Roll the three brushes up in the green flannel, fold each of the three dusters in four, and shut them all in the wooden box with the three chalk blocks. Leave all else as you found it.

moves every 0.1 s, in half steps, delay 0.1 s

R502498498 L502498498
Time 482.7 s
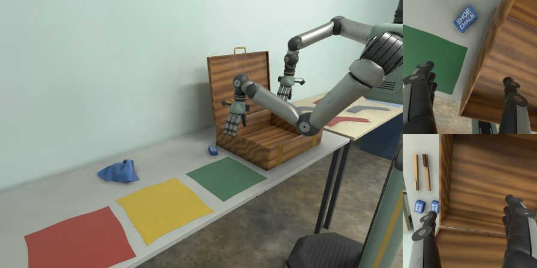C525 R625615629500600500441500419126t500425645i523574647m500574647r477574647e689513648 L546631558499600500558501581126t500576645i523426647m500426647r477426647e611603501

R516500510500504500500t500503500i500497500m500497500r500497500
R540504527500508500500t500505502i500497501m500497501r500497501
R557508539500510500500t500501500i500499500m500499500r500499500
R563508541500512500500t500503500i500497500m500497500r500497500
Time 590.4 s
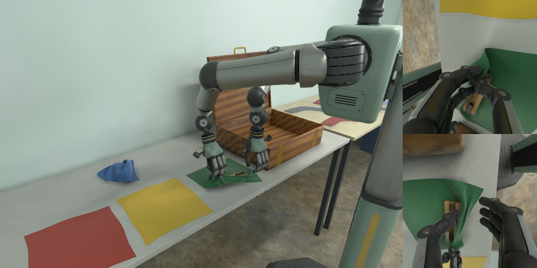C525 R560656507500600500564500423037t500472645i523526647m500527647r477527647e586546565 L519659493527591467442542570000t500508644i523510641m500492648r477507641e512548461

hold
hold
hold
hold
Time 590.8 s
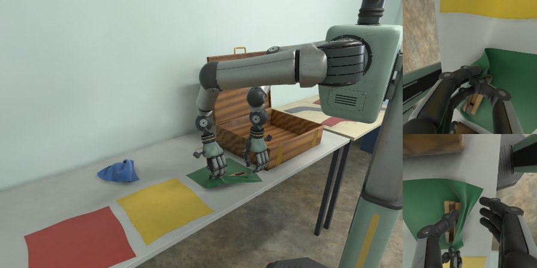C525 R560656507500600500564500423038t500472645i523527647m500527647r477527647e586546565 L519659493527591467442542570000t500508644i523510641m500492648r477507641e512548461

hold
hold
hold
hold
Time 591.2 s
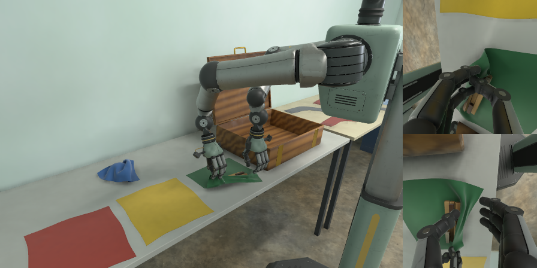C525 R560656507500600500564500423038t500472645i523527647m500527647r477527647e586546565 L519659493527591467442542570000t500508644i523510641m500492648r477507641e512548461

hold
hold
hold
hold
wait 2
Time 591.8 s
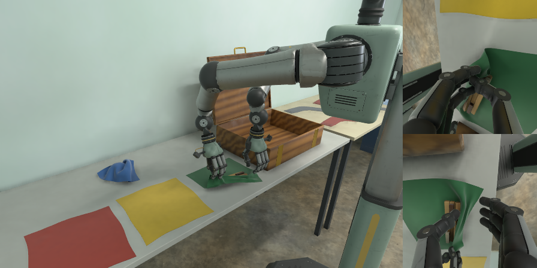C525 R560656507500600500564500423038t500472645i523527647m500527647r477527647e586546565 L519659493527591467442542570000t500508644i523510641m500492648r477507641e512548461

hold
hold
hold
hold
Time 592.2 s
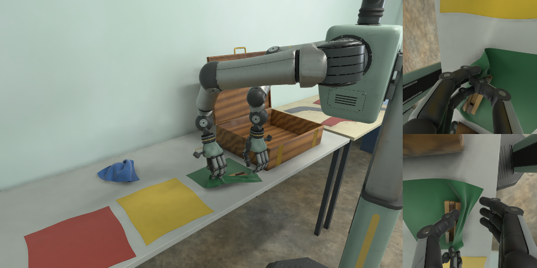C525 R560656507500600500564500423038t500472645i523527647m500527647r477527647e586546565 L519659493527591467442542570000t500508644i523510641m500492648r477507641e512548461

hold
hold
hold
hold
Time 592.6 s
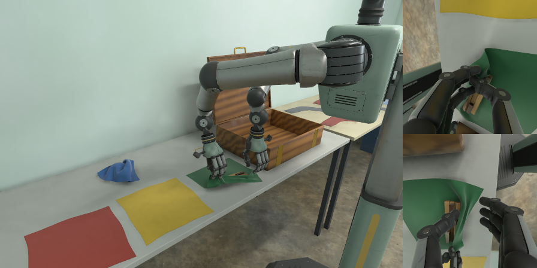C525 R560656507500600500564500423038t500472645i523527647m500527647r477527647e586546565 L519659493527591467442542570000t500508644i523510641m500492648r477507641e512548461

hold
R502500500500502502500t500501500i500499500m500499500r500499500
R506508504500514500500
R510516508500524498500t500502500m500498500
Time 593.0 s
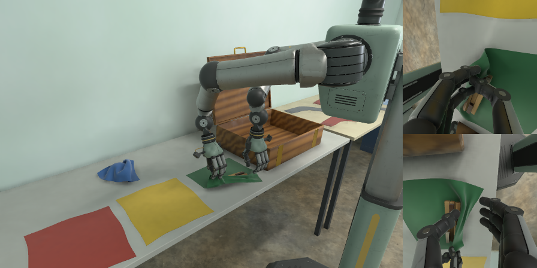C525 R560656507500600500563500422037t500472645i523526647m500527647r477526647e586546565 L519659493527591467442542570000t500508644i523510641m500492648r477507641e512548461

R510518508498530500500i500499500r500499500
R508518510498530500500i500499500r500499500
R508518508498526498500i500499500
R506518506498522500500
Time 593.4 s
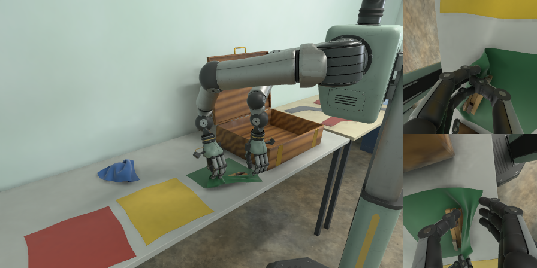C525 R561660509501600499546499411034t500473645i523525647m500525647r477525647e589550567 L519659493527591467442542570000t500508644i523510641m500492648r477507641e512548461

R506518504
R506518502500504500500
R502516500
R502518500
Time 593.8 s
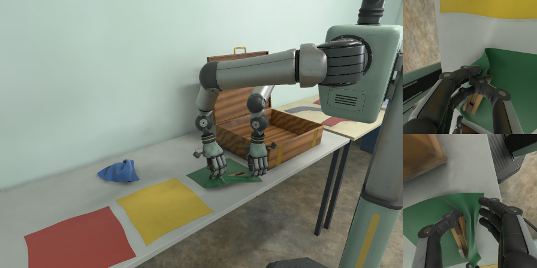C525 R562665510501600498537498407034t500474645i523525647m500525647r477525647e590555567 L519659493527591467442542570000t500508644i523510641m500492648r477507641e512548461

R502518500
R502516498
hold
R502502500
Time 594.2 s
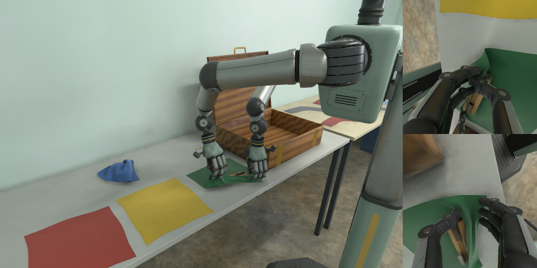C525 R562669510501600498537498407034t500474645i523525647m500525647r477525647e591557566 L519659493527591467442542570000t500508644i523510641m500492648r477507641e512548461

hold
hold
hold
hold
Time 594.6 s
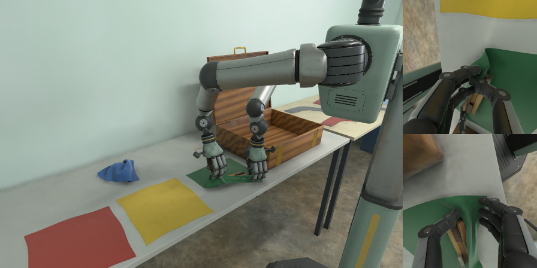C525 R562669510501600498537498407034t500474645i523525647m500525647r477525647e591557567 L519659493527591467442542570000t500508644i523510641m500492648r477507641e512548461

R502500500
R502502500
R502506500
R502506498
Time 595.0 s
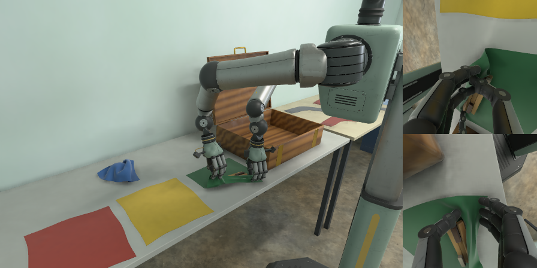C525 R562669510501600498537498407034t500474645i523525647m500525647r477525647e591557567 L519659493527591467442542570000t500508644i523510641m500492648r477507641e512548461

R502506498
hold
hold
hold
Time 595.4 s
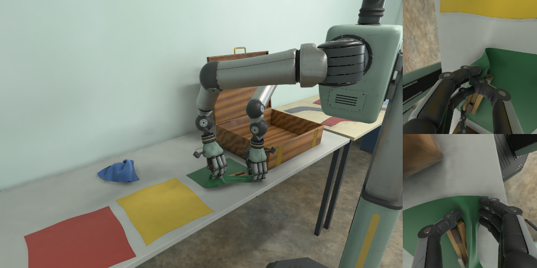C525 R562670510501600499537498407033t500474645i523525647m500525647r477525647e591558566 L519659493527591467442542570000t500508644i523510641m500492648r477507641e512548461

hold
hold
hold
hold
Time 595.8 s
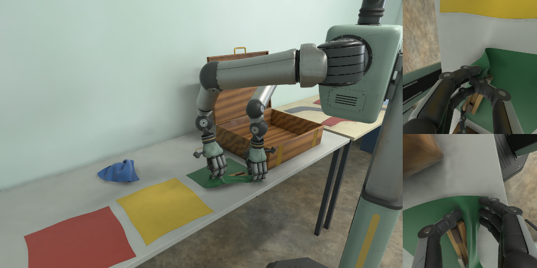C525 R562670510501600499537499407033t500474645i523525647m500525647r477525647e591558566 L519659493527591467442542570000t500508644i523510641m500492648r477507641e512548461

Rt500499501
hold
hold
hold
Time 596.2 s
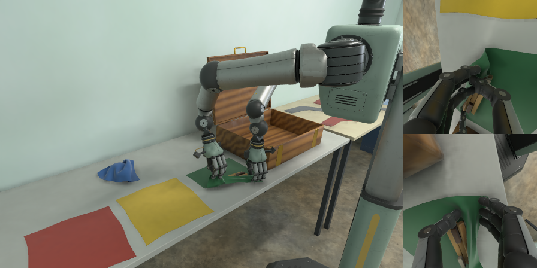C525 R562670510500600499537499407033t500474645i523525647m500525647r477525647e591558566 L519659493527591467442542570000t500508644i523510641m500492648r477507641e512548461

Rt500503501i500496500m500496500r500496500
Rt500504500i500495500m500494500r500495500
Rt500505500i500495500r500494500
Rt500505500i500495500m500494500r500494500
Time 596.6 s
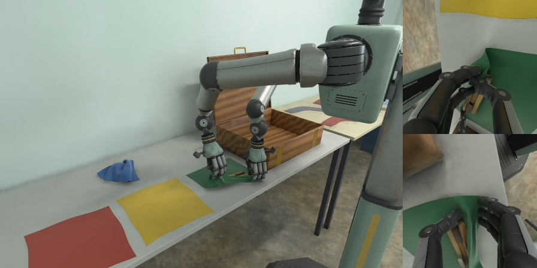C525 R562670510500600499537499407026t500476645i523521647m500520647r477521647e591558566 L519659493527591467442542570000t500508644i523510641m500492648r477507641e512548461

R504504498t500505500i500495500m500494500r500494500
Ri500495500m500494500r500494500
Rt500504501i500495500m500494500r500494500
Rt500504501i500495500m500494500r500494500
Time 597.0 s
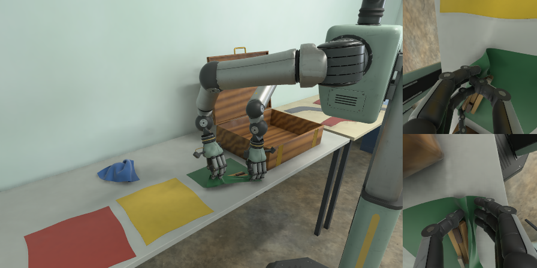C525 R562670510500600499537498407016t500481645i523515647m500514647r477514647e591558566 L519659493527591467442542570000t500508644i523510641m500492648r477507641e512548461

R504506498t500504501i500495500m500494500r500494500
Rt500505500i500495500m500494500r500494500
Rt500503500i500494500m500494500r500494500
R506504498t500499500i500494500m500494500r500494500
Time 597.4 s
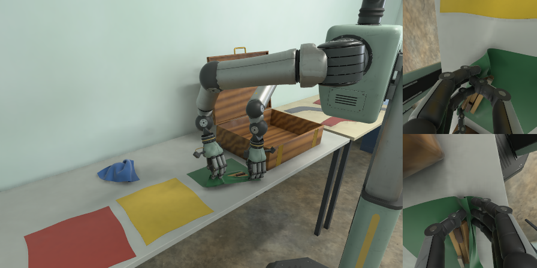C525 R562670510500600499537498407004t500485645i523510647m500507647r477507647e591558566 L519659493527591467442542570000t500508644i523510641m500492648r477507641e512548461

Ri500494500m500494500r500494500
R504506500i500494499m500494499r500494499
Ri500494500
Rt500504499i500498499
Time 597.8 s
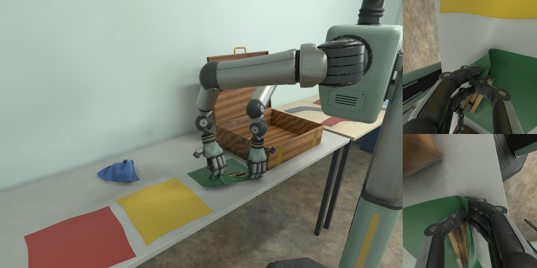C525 R562670510501600498537498407000t500484644i523503647m500502647r477501647e591558566 L519659493527591467442542570000t500508644i523510641m500492648r477507641e512548461

Rt500514495i500495497m500493497r500494497
Rt500523489i500491494m500488493r500490494
Rt500524488i500490495m500486493r500489494
R504504500
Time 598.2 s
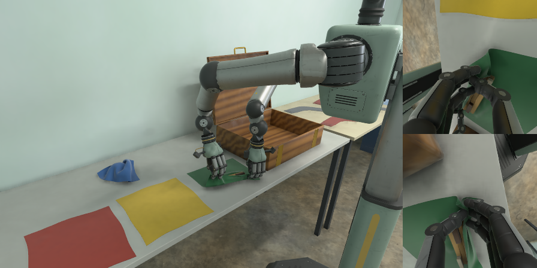C525 R562670510501600498537498407000t500487644i523496643m500504647r477495643e591558566 L519659493527591467442542570000t500508644i523510641m500492648r477507641e512548461

Ri500497499r500496498
hold
R504506498m500483493
Rt500521489
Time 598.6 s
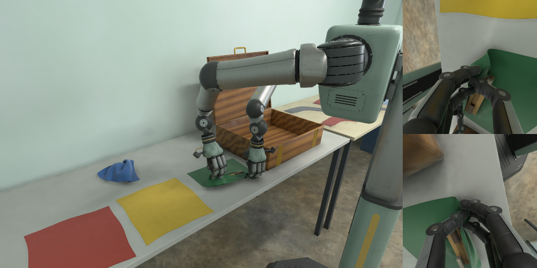C525 R562670510501600498537498407000t500488644i523492641m500505647r477490641e591558566 L519659493527591467442542570000t500508644i523510641m500492648r477507641e512548461

hold
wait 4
R502494500
R504490500498498500500
R504488500t500520489i500499499m500481491r500498499
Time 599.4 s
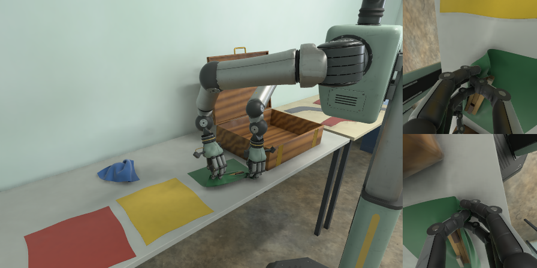C525 R562669510501600497537497407000t500492642i523492641m500507649r477490641e591557567 L519659493527591467442542570000t500508644i523510641m500492648r477507641e512548461

R502484502498498498500m500479490
R502480502498498498500t500516491i500499500
R500480502498496498500
R498482502498496498500
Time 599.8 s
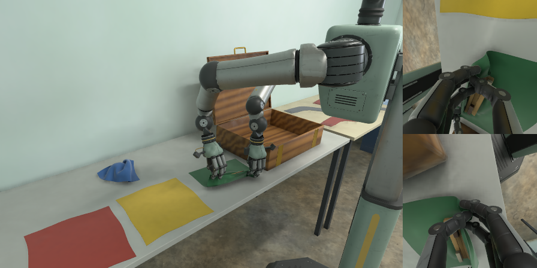C525 R562665511502600496539495408000t500495641i523491641m500508649r477490641e591555568 L519659493527591467442542570000t500508644i523510641m500492648r477507641e512548461

R498484504496496498500i500499500
R496484508492492496500
R492484510490488492500
R490486512490488490500
